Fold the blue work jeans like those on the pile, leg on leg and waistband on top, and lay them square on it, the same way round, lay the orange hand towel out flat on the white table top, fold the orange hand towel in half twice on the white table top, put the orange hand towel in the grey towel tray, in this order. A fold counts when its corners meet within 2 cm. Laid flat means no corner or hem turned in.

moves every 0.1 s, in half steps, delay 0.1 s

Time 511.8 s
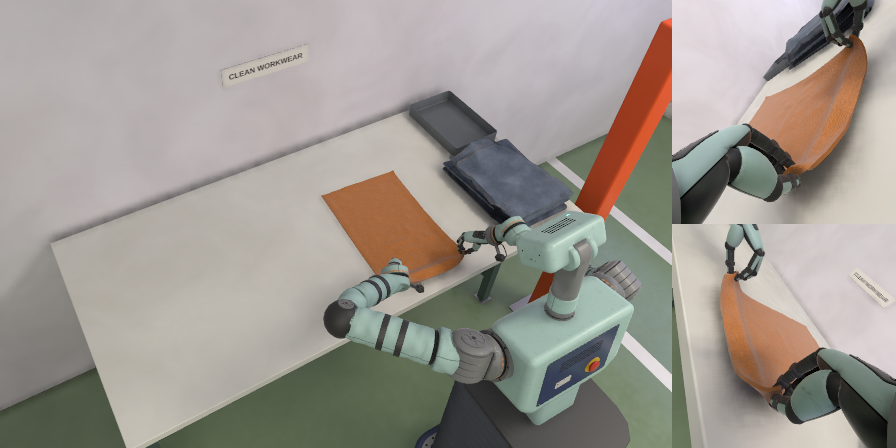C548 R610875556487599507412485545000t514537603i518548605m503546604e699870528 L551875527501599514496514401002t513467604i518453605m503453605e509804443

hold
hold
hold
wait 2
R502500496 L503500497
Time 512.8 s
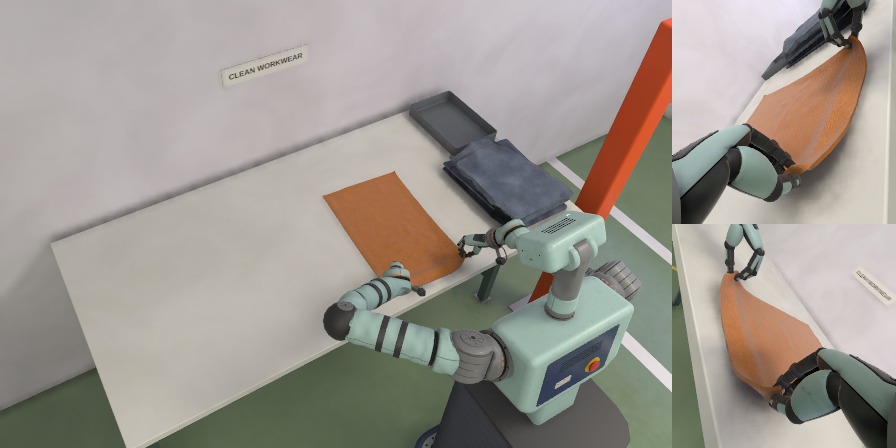C548 R610878554487599507412486545000t514537603i518548605m503546604e700871525 L552878526501599514496514401002t513467604i518453605m503453605e509806443

R504520496 L503520494
R503520497 L502520496
R500516497 L501516499
R501510499 L501510499
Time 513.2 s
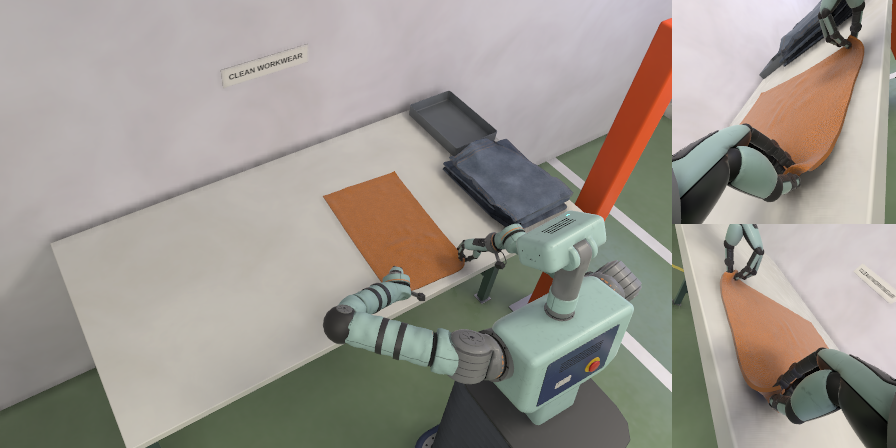C548 R611883554488599507412486545000t514537603i518548605m503546604e701873523 L553883525501599514496514401002t513467604i518453605m503453605e509810443

R501506499 L501506499
L501502499
hold
hold
hold
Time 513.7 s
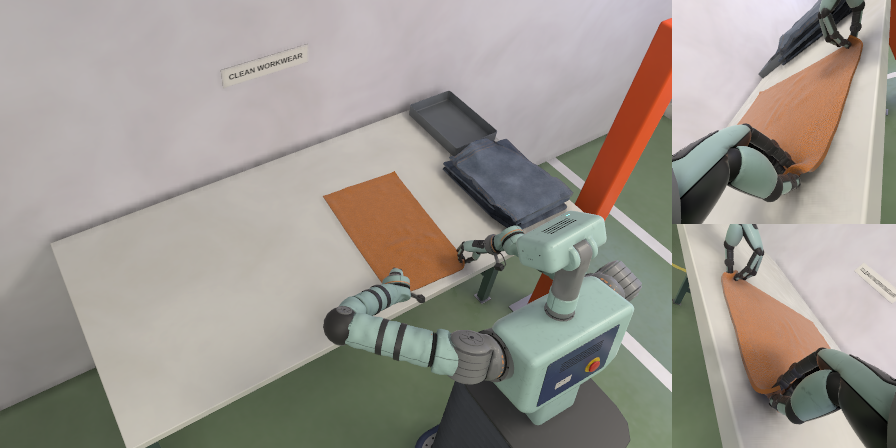C548 R611884554488599507412486545000t514537603i518548605m503546604e701874522 L553884525501599514496514401002t513467604i518453605m503453604e509812443

hold
R500500500 L499498499
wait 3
R503498497499500499500t501511495i499489496m501497499 L500498497499500501500t502485494i499511496m500505498
R504498496497500497500t500504499i499494498m501501500 L502498496496500501500t501493497i499505498m500502499
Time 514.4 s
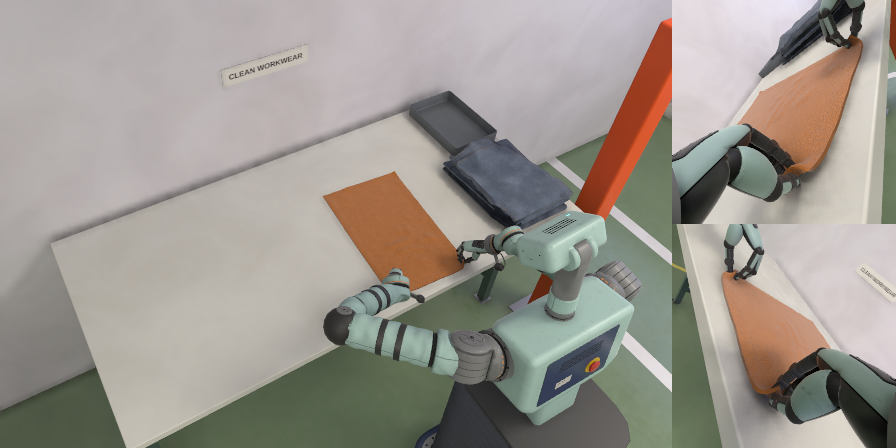C548 R611884554488599507412486545000t514536603i518548605m503546604e701874522 L552884525501599514496514401002t513467604i518453605m503453604e509812443

R504498496499500496500t499495501i499500499m500504501 L502498493494500500500t500501500i500498500m500498501
R506498497499498496500t499492502i499503500m500505501 L502498493t500504501i500496500m500497501
R506498497497500497500t499488501i499505500m500507501 L502498493497500500500t500507501i500493500m500494501
R504496496497500497500t499492501m500505501 L502498493494500500500i500496500m500496500
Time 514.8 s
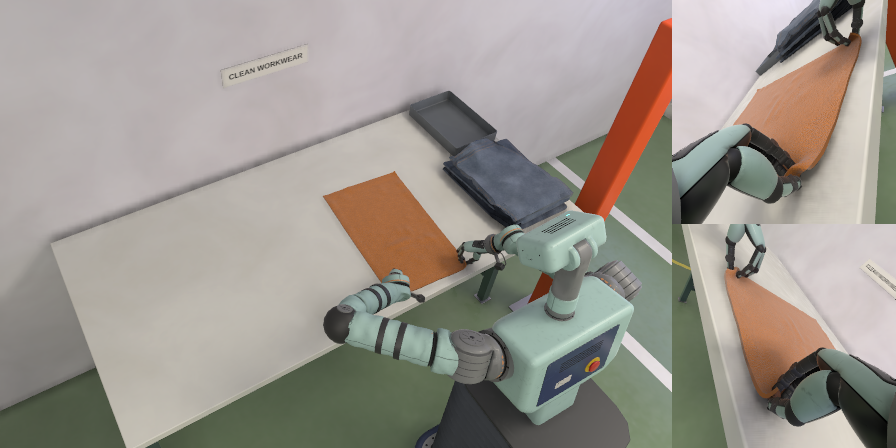C548 R612884554491599505411489545006t513531604i518550605m503550605e701873523 L552884524501599511496511401008t513471604i518450605m503450605e509810444

R504496496499500496500t500493500i500507500m500507501 L500496494494500500500t500507500i500494500m500492500
R506496497499500496500t500497500i500504500 L500496494496500501500t500502500i500499500m500495500
R507496496497500497500t500495500i500505500m500507500 L502498493496500501500t500504500i500495500m500494500
R506496495496500496500t500497500i500502500m500504500 L502496493496500501500t500502500i500498500m500499500
